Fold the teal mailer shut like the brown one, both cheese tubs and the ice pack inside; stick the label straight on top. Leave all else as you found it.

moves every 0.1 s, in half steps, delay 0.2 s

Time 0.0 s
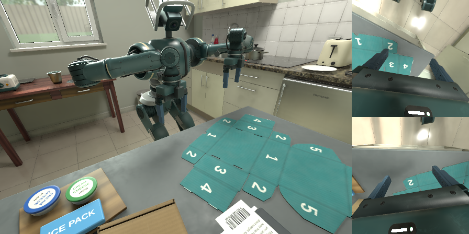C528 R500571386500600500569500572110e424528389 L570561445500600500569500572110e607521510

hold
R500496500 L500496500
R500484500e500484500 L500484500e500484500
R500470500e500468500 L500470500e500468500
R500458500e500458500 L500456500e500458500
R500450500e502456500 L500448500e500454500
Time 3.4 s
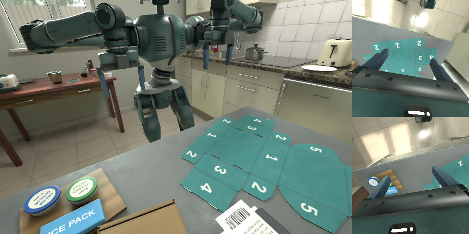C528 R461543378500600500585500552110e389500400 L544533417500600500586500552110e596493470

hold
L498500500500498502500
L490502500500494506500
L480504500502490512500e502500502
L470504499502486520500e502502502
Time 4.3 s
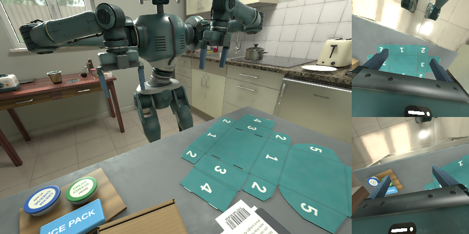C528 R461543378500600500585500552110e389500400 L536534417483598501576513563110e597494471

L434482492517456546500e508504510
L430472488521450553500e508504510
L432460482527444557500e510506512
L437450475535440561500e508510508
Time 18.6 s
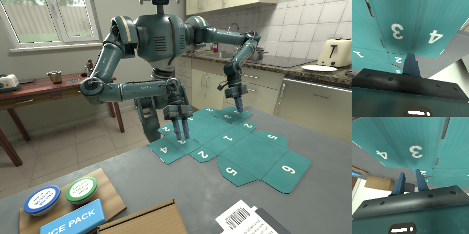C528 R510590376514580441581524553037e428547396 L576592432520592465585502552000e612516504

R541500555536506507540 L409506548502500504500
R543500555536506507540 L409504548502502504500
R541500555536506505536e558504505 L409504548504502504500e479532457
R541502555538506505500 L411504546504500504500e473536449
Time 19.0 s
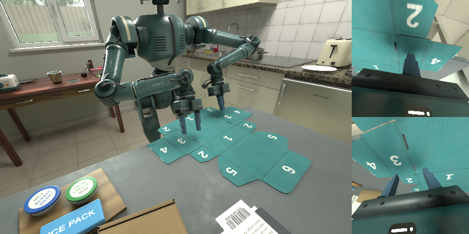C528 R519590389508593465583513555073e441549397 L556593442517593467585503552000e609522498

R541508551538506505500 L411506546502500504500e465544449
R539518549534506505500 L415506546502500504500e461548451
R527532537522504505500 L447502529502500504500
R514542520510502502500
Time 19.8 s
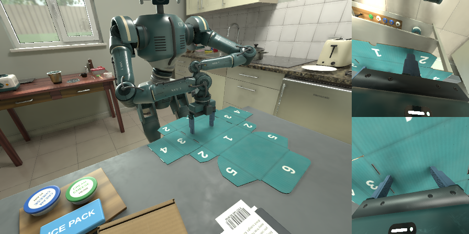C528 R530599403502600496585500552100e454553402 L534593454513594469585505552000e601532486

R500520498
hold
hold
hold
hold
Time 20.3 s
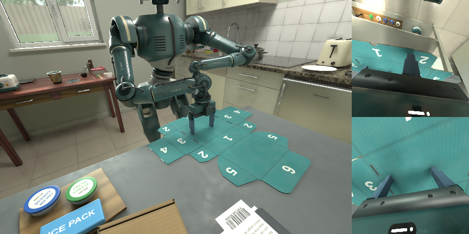C528 R530599403502600497585500552100e454553402 L534593454513594469585505552000e601532486

L502500498
hold
L502502498
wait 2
L502500498
R502520494 L504500494 B498500500
R504520488 L506500488 B495500500
R508520484 L510500484 B492500500
R511520478 L514500480 B490500500
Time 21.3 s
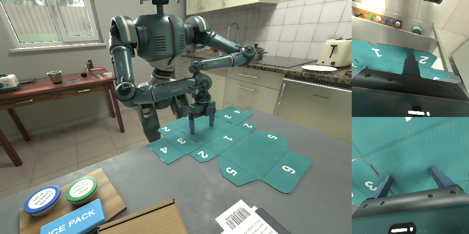C528 R530599403502600497585500552100e454553403 L535594453513594469585505552000e600532487

R515520474 L515502478 B488500500
R515520472 L515502476 B486500500
R515520472 L517500474 B486500500
R515520474 L515500476 B488500500
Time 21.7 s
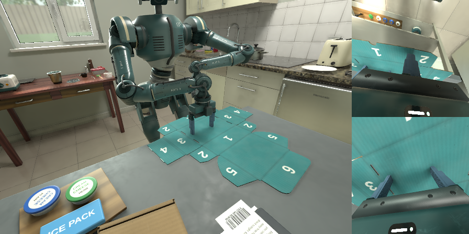C528 R530599403502600497585500552100e454552407 L535594453513594469585505552000e599530492

R511520478 L512500480 B490500500
R508520482 L510502484 B492500500
R506520488 L506502490 B495500500
hold
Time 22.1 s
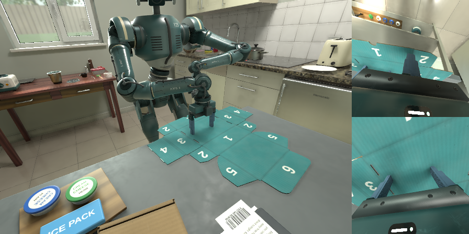C528 R530599403502600497585500552100e454550411 L535593453513594469585505552000e597528497

hold
hold
hold
R502502500500500500500 L500502500
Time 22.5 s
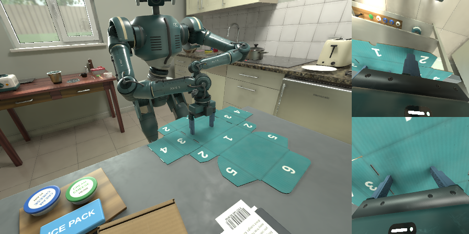C528 R530599403502600497585500552100e454550411 L535594453513594469585505552000e597528497

R500498506500504500500 L496502508
R500494512500508500500 L490500516
R498492518498510500500 L485498522
R498496520498512500500 L485500522
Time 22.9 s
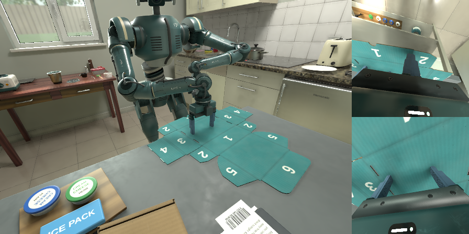C528 R530599405501600498587500550100e454551411 L534594455513594469585505552000e597529497

R497500522500512500500 L487502522
R498502520500512500500 L485502524
R498506512 L485500522
R500508504 L488500520
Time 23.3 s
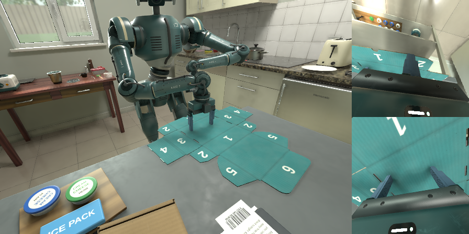C528 R530598409501600497591500542100e454552413 L531594460513594469585505552000e596532497

R500506500 L494502512
L498502504
hold
hold
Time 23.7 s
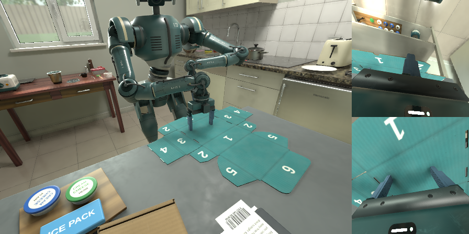C528 R530599410501600497591500541100e454553413 L529594463513594469585505552000e595533497

hold
L500500500
L498500500
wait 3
R500478500500498498500
R496456496500494496500
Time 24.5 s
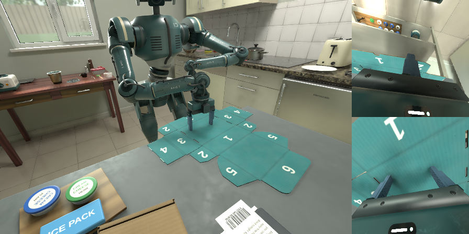C528 R530599410501600497591500541100e454553413 L529594463513594469585505552000e595533497

R491454464498490494500
R484468432498488492500
R480482412498488492500
R480492406498488492500
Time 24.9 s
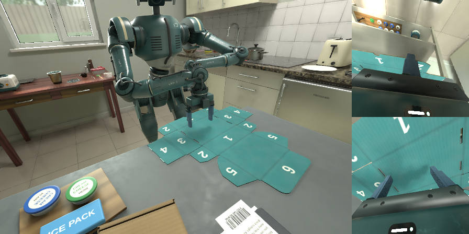C528 R527591402506600496588496547100e450549409 L529594463513594469585505552000e595533497

R478496403498488492500
R478496401496488490500
R478498403496488490500
R478502407498488492500
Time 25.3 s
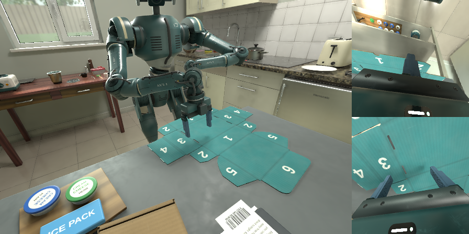C528 R523589381513599496583491555100e444545404 L529594463513594469585505552000e595533497

R484516432498490494500
R489532460498494494500
R494532484498496496500
R498524496
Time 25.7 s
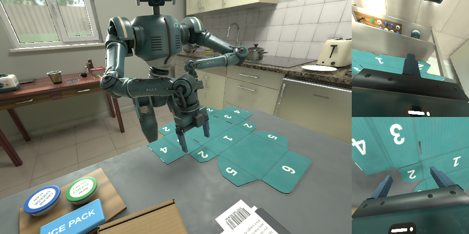C528 R519593366519598496578487561100e442543403 L529594463513594469585505552000e595533497

R500516502
hold
hold
hold
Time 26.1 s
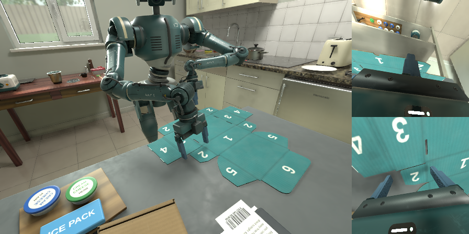C528 R519597366519598496578487562100e442544404 L529594463513594469585505552000e595533497

R492492514500502500500
R483488526500504500500e470502497
R479492532500508500500
R479498534502512500500
R479502534502514502500
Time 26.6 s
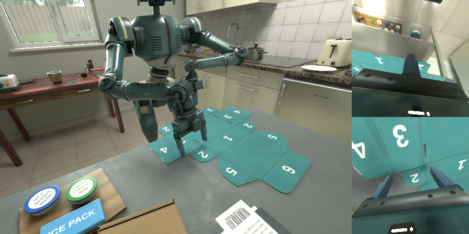C528 R517595369519598495579488560100e436545404 L529594463513594469585505552000e595534497

R483500528500512502500
R494488510500508500500
R508478502
R527480527502500506500
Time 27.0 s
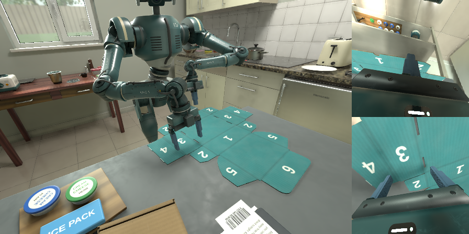C528 R513594375518598493584488553100e432547405 L529594463513594469585505552000e595534497

R543486561502498512500
R548492579504498514500
R548498583504500514500
R548502585504500514500
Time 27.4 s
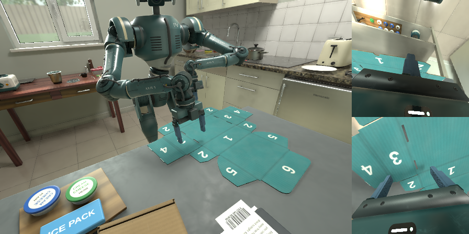C528 R519590384513599495585492552100e441547405 L529594463513594469585505552000e595534497

R546506579504498514500
R533520553
R517532528500500504500
R504534510
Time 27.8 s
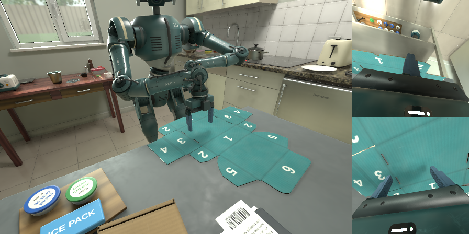C528 R530591401503600497585499553100e454548410 L529594463513594469585505552000e595534497

R502526502e498502502
R500520500
R500516500
hold
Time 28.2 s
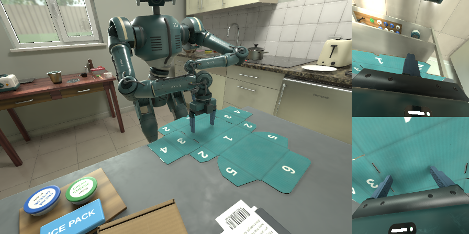C528 R531598403501600497585501553100e455550411 L529594463513594469585505552000e595533497

hold
R500506500
R500510502
R498512512500506500500
R495512524502514500500
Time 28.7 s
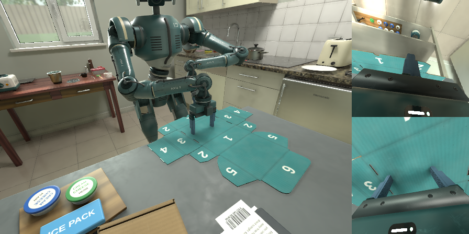C528 R531599404502600497585500553100e455550411 L529594463513594469585505552000e595533497

R495512534502518502500
R495514534502516502500
R495516524502510502500
R498520514
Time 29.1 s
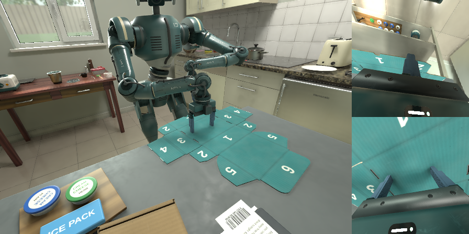C528 R530599407502600496590500544100e454552413 L529594463513594469585505552000e595533497

R498522510
hold
hold
R498498508500498498500
R496476500498494494500
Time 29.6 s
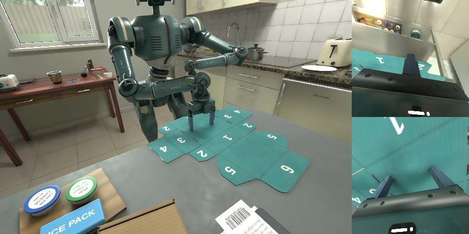C528 R530599409502600496591500542100e454553413 L529594463513594469585505552000e595533497

R491462464492492490500
R482464432490490488500
R478478415490490486500 L500500500
R476492409490490486500
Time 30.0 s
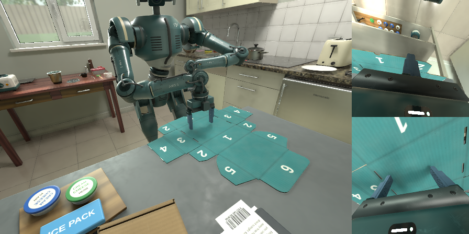C528 R529594404507599493589497546100e449551410 L529594463513594469585505552000e595533497

R476498407490490486500
R476498407490490486500
R476498407488490486500
R476502411488490488500
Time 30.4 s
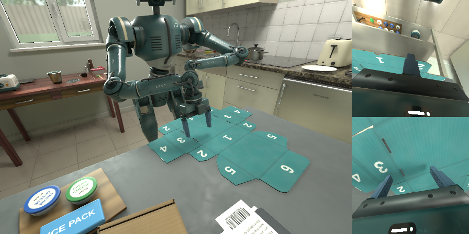C528 R523592385519597487584491553100e438548406 L529594463513594469585505552000e595533497

R482516436492490490500
R489528460494492492500
R492530482e486504504
R496524496498500498500e492502502
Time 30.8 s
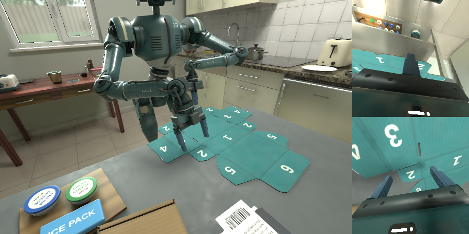C528 R519594368528594482579488560100e433547405 L529594463513594469585505552000e595533497

R500514502
hold
hold
R492508516502502500500
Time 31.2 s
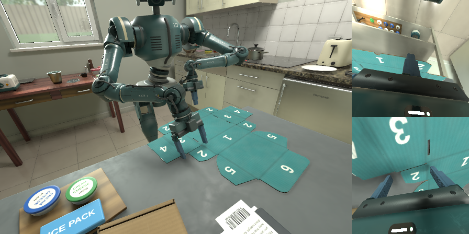C528 R518598367530593481578488561100e432547405 L529594463513594469585505552000e595533497

R483508528502504500500
R479508536504508500500
R479508536504512500500
R479508536504514500500
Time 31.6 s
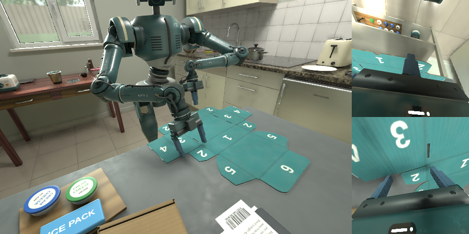C528 R516598369529593479579488560100e428548406 L529594463513594469585505552000e595533497

R481506532504514500500
R492496518504510500500
R506484506506506502500
R525476527510502508500
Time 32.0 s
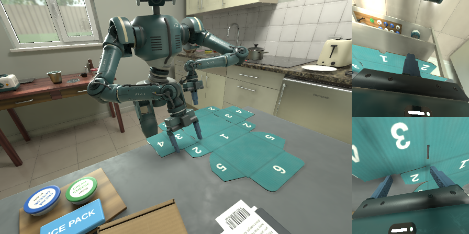C528 R513598375528593477584488554100e425550408 L529594463513594469585505552000e595533497

R539478559516500516500
R546486577517500522500
R550494581515498522500
R550502585515498522500
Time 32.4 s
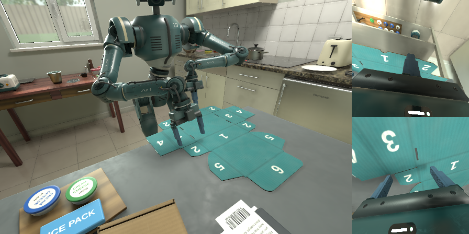C528 R519593383520597484585491552100e437549407 L529594463513594469585505552000e595533497

R546506579516498520500
R533518555510500514500
R517532528504500506500
R506534512502500502500
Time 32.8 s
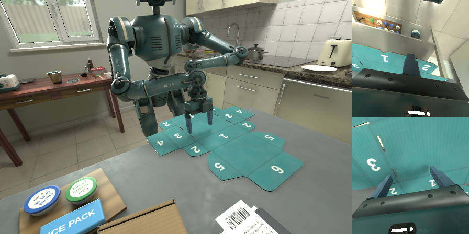C528 R529594401504600495585499553100e453550410 L529594463513594469585505552000e595533497

R502526504e500502502
R500520498
R500520498
R500522498
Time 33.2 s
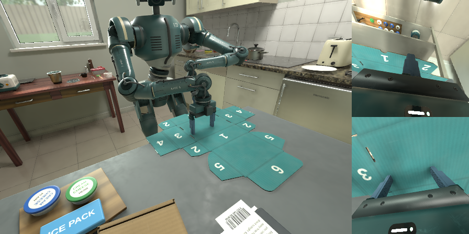C528 R531599403502600496585500552100e454550411 L529593463513594469585505552000e595533497

hold
hold
L498530498488498500500e496518506
L494560496478496501500e492536520
L496568488474496503500e491540528
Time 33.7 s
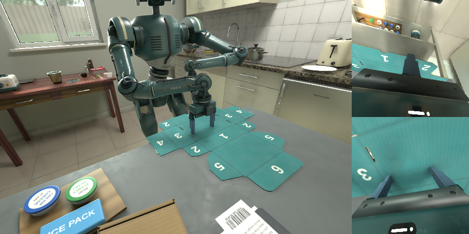C528 R531599403502600497585500552100e455550411 L528596463514593465585507552000e594535497

L505560476472496503500e493532528
L515548460472496503500e499520524
L523530453476496503500e504508520
L517492468488500508500e514486514
